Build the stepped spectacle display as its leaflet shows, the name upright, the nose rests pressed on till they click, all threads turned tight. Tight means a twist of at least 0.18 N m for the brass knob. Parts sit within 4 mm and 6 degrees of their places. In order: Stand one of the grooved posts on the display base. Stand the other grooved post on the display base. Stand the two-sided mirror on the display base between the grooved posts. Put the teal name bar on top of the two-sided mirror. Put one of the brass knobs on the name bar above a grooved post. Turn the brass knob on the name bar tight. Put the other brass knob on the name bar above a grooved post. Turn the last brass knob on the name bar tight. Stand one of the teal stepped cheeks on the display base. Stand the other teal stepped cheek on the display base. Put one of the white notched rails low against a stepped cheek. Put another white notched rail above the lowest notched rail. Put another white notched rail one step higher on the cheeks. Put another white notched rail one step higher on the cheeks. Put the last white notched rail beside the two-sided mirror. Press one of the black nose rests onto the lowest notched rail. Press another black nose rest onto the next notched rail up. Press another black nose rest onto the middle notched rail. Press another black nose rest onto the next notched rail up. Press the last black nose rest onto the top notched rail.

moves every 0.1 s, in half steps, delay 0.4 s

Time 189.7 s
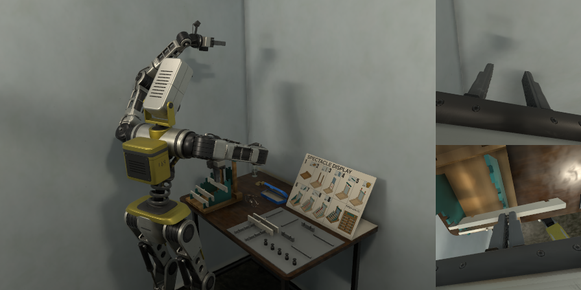C520 R483717719501600499556499417005e533664668 L502545759582517555556500417048e404584734

R496536506
R500514500
hold
hold
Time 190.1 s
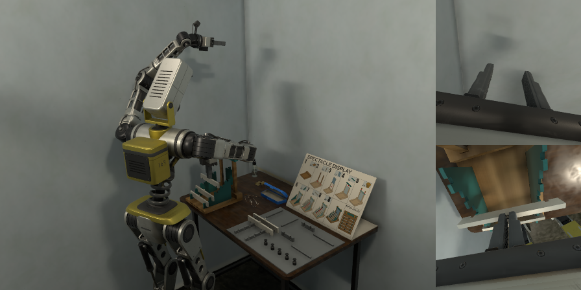C520 R476722731501600501556500417005e524666677 L502545759582517555556500417048e404584734

hold
R500504500498500500500
R500508500
R500510500498498502500
R500510500
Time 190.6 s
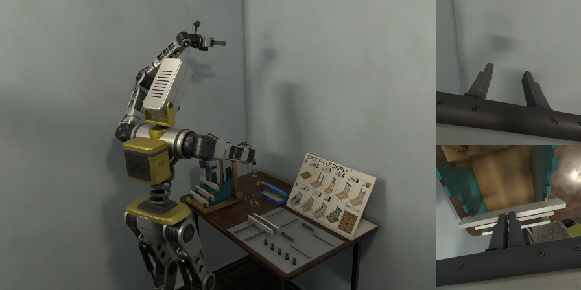C520 R475724731501600501556500417005e523667677 L502545759582517555556500417048e404584734

R500510500500500500500
R500510500
R500510500
R500508500
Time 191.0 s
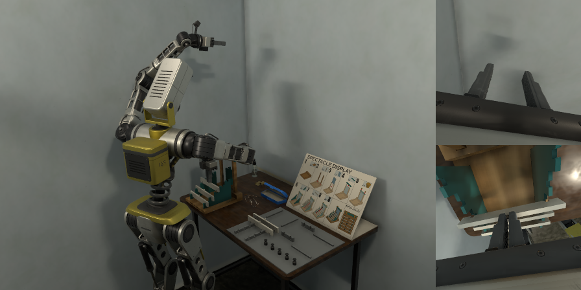C520 R476726731500600500557500418005e523668677 L502545759582517555556500417048e404584734

R498508500
R500510500
R500510500e500498500
R500508500e500496502
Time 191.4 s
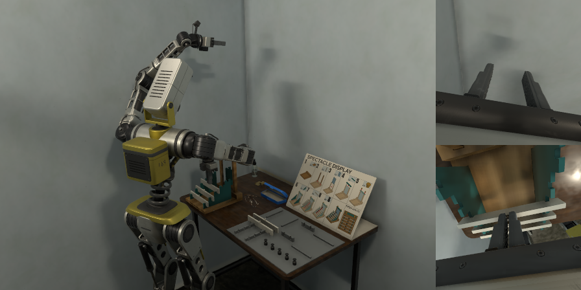C520 R476728731500600500557500418005e522669676 L502545759582517555556500417048e404584734

R500504500
hold
hold
R500502500500500500515
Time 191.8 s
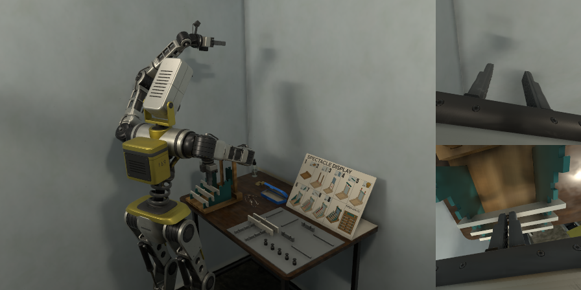C520 R475730731500600500557500418005e522669676 L502545759582517555556500417048e404583734

hold
R500502500
hold
hold
hold
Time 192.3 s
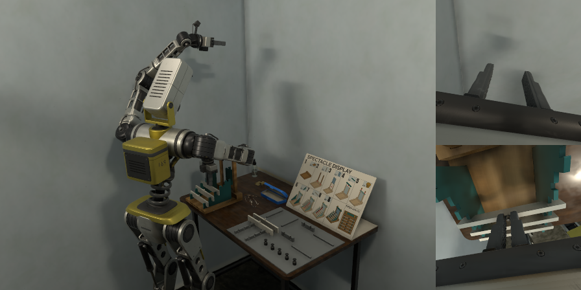C520 R476731731500600500557500418020e522669676 L502545759582517555556500417048e404583734

R500476500
R504456494
R522464461
R542486425
R551502411
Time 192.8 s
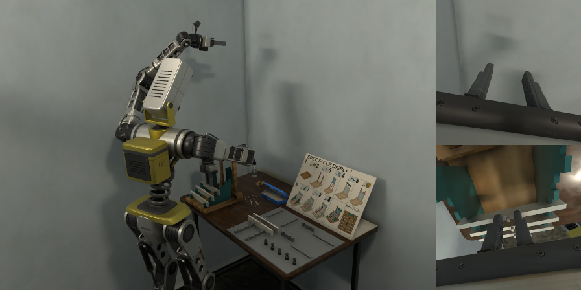C520 R476727731500600500557500418020e523668676 L502545759582517555556500417048e404583734

R551512409e559500420
R553518409e555496415
R555518409e549494409
R555518409e544490401
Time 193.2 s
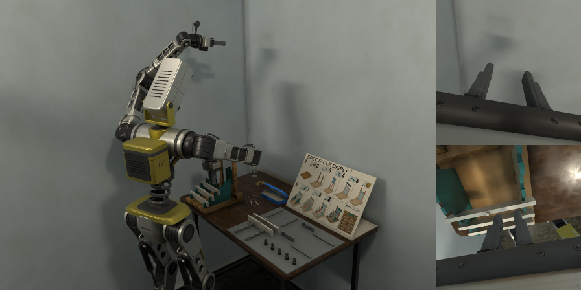C520 R483724717500600500557500418020e533667666 L503545759582517555556500417048e404583734

R557518410e538484398
R559518412e530478396
R561516414e524470394
R563516418
